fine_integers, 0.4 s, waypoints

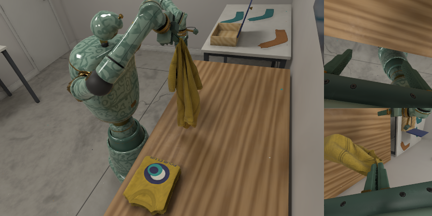R 487 -22 556, 11 68 -73, -13 73 67, 3. L 374 313 299, 0 0 -100, 0 -100 0, 110. Base. Camera 823 -807 947, -38 64 -66, 91 40 -13
48668,-2164,55626,-1204,27800,10866,254,37372,31308,29944,31416,25,3,11000,0,0,0

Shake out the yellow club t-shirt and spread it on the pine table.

46436,-1848,55731,-2986,27519,12061,441,37383,31319,29952,31416,25,12,11000,-2,7,2
